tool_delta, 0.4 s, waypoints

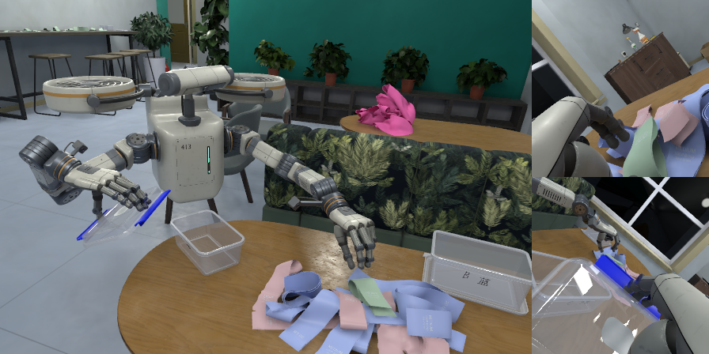R -319 421 772, 42 91 -7, 89 -42 -16, 96, tips 15 -22 118, 21 114 120, 4 113 123, -12 112 120, -28 104 102. L 228 501 707, 22 80 -56, -28 60 75, 38, tips 15 -20 124, 23 -73 125, 6 -74 125, -10 -40 66, -22 -39 59. Camera 566, 1 39 92, 100 -4 0

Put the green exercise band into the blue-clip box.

R500500500t497513503i500491503m501491502r501493502l500500500 L499499522505501500502t500501500i500501500m500499500r500500500l501500500
